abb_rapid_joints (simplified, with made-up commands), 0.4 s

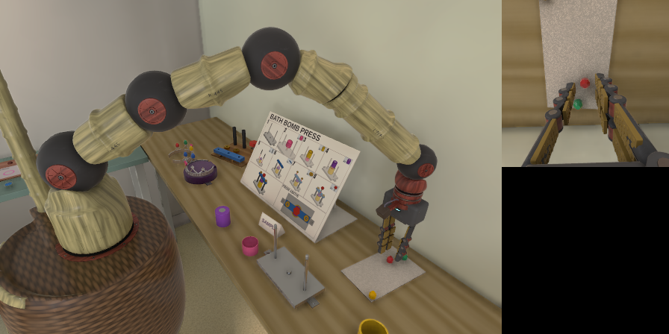R joints 39 58 4 69 1 49 -27, 616 -472 52, 1 0 -100, 21 98 1, 31. Torso joints 257. Base. Camera -83 -667 687, 59 64 -50, 72 -69 -3
MoveAbsJ [39.1,58.3,3.7,69.1,0.6,48.5,-27.4], v10, fine, tool0;
g_MoveTo 31.0;
Set_torso [257.2];
Set_base [0.0,0.0,0.0];

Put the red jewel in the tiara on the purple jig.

MoveAbsJ [39.0,59.7,4.4,68.5,0.5,46.6,-27.3], v60, fine, tool0;
g_MoveTo 0.0;
Set_base [0.2,0.1,0.0];
